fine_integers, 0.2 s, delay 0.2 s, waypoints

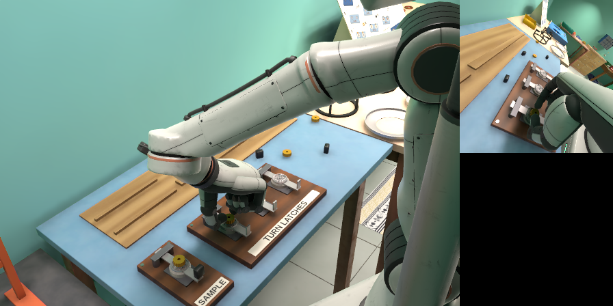R 394 191 45, 0 0 -100, 33 -94 0, 5, tips 24 47 155, 26 85 157, 9 63 95, -14 59 84, -31 58 77. Base. Camera -288 490 736, 75 -34 -57, -44 -90 -4
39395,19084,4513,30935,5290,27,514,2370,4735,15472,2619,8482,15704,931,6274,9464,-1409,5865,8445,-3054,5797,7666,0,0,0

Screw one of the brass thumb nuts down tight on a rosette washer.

39428,19014,4435,31295,2480,-71,0,2665,6223,14820,2820,6970,14900,931,6300,9366,-1420,5873,8427,-3062,5811,7556,1,-38,-1
